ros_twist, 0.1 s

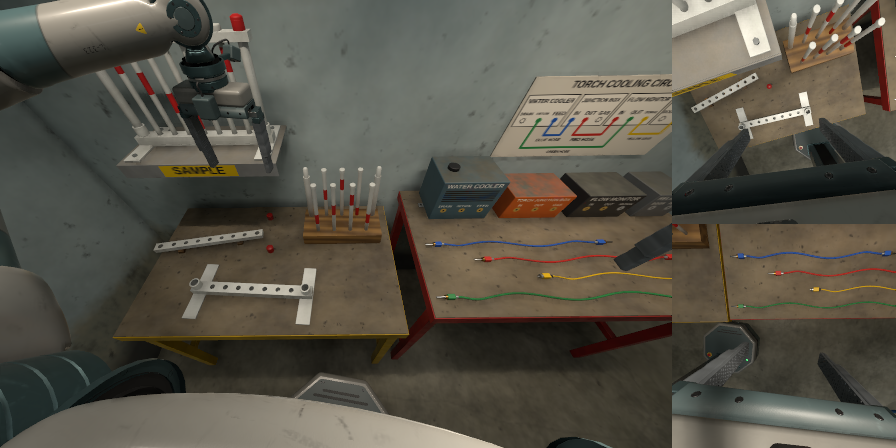R 412 -546 477, 0 1 -100, 0 -100 -1, 128. L 546 288 519, 0 1 -100, 0 -100 -1, 128. Base. Camera 135 -6 827, 64 11 -76, 15 -99 -1

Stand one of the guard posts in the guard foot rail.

right_twist: {linear: {x: -0.005, y: 0.035, z: 0.017}, angular: {x: -0.03, y: 0.00, z: 0.00}}
right_gripper: {position: 0.128}
left_twist: {linear: {x: -0.005, y: 0.035, z: -0.006}, angular: {x: -0.03, y: 0.00, z: 0.00}}
left_gripper: {position: 0.128}
cmd_vel: {linear: {x: -0.005, y: 0.013}, angular: {z: 0.01}}
